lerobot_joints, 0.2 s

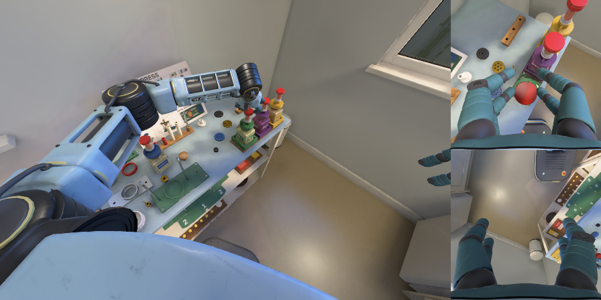R joints 0 110 31 117 -58 106 127, 343 -336 413, 0 0 -100, 0 100 0, 112, tips 19 -66 131, 19 66 131, -19 66 131, -19 -66 131. L joints 84 24 -85 80 -126 71 -30, 656 86 224, 58 -1 -82, -1 -100 0, 33, tips 19 25 131, 19 -24 131, -19 -26 131, -19 26 131. Torso joints 762. Base. Head 18 54. Camera 123 22 632, 56 18 -81, 31 -95 0
{"right_j1.pos": -0.2, "right_j2.pos": 109.5, "right_j3.pos": 30.8, "right_j4.pos": 116.9, "right_j5.pos": -57.7, "right_j6.pos": 105.9, "right_j7.pos": 127.0, "right_grip.pos": 100, "right_thumb_x.pos": 18.6, "right_thumb_y.pos": -65.9, "right_thumb_z.pos": 131.1, "right_index_x.pos": 18.6, "right_index_y.pos": 65.7, "right_index_z.pos": 131.2, "right_middle_x.pos": -18.6, "right_middle_y.pos": 65.7, "right_middle_z.pos": 131.2, "right_ring_x.pos": -18.6, "right_ring_y.pos": -65.8, "right_ring_z.pos": 131.2, "left_j1.pos": 83.7, "left_j2.pos": 24.0, "left_j3.pos": -85.5, "left_j4.pos": 79.6, "left_j5.pos": -125.9, "left_j6.pos": 71.2, "left_j7.pos": -30.2, "left_grip.pos": 30, "left_thumb_x.pos": 18.6, "left_thumb_y.pos": 24.8, "left_thumb_z.pos": 131.1, "left_index_x.pos": 18.6, "left_index_y.pos": -24.5, "left_index_z.pos": 131.1, "left_middle_x.pos": -18.6, "left_middle_y.pos": -25.6, "left_middle_z.pos": 131.5, "left_ring_x.pos": -18.6, "left_ring_y.pos": 25.6, "left_ring_z.pos": 131.2, "t1.pos": 761.9, "forward.pos": 0.0, "left.pos": 0.0, "turn_left.pos": 0.0, "pan.pos": 18.1, "tilt.pos": 54.0}

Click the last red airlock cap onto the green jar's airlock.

{"right_j1.pos": -0.1, "right_j2.pos": 109.5, "right_j3.pos": 30.8, "right_j4.pos": 116.9, "right_j5.pos": -57.7, "right_j6.pos": 106.0, "right_j7.pos": 127.0, "right_grip.pos": 100, "right_thumb_x.pos": 18.6, "right_thumb_y.pos": -65.8, "right_thumb_z.pos": 131.2, "right_index_x.pos": 18.6, "right_index_y.pos": 65.7, "right_index_z.pos": 131.2, "right_middle_x.pos": -18.6, "right_middle_y.pos": 65.7, "right_middle_z.pos": 131.2, "right_ring_x.pos": -18.6, "right_ring_y.pos": -65.7, "right_ring_z.pos": 131.2, "left_j1.pos": 83.7, "left_j2.pos": 24.0, "left_j3.pos": -85.5, "left_j4.pos": 79.7, "left_j5.pos": -125.9, "left_j6.pos": 71.3, "left_j7.pos": -30.1, "left_grip.pos": 43, "left_thumb_x.pos": 18.6, "left_thumb_y.pos": 32.8, "left_thumb_z.pos": 131.1, "left_index_x.pos": 18.6, "left_index_y.pos": -32.5, "left_index_z.pos": 131.1, "left_middle_x.pos": -18.6, "left_middle_y.pos": -18.6, "left_middle_z.pos": 128.5, "left_ring_x.pos": -18.6, "left_ring_y.pos": 18.6, "left_ring_z.pos": 128.3, "t1.pos": 761.9, "forward.pos": 0.1, "left.pos": -0.2, "turn_left.pos": 0.0, "pan.pos": 18.1, "tilt.pos": 54.0}
